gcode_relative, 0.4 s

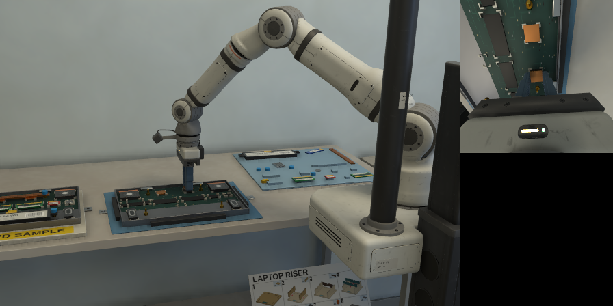R 510 430 856, 0 0 -100, 100 -1 0, 25. Base. Camera -994 756 1430, 91 -28 -30, -28 -96 1

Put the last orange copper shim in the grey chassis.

G91 G1 X-0.8 Y0.5 Z-3.4 A0.0 B0.0 C0.0 S18.9
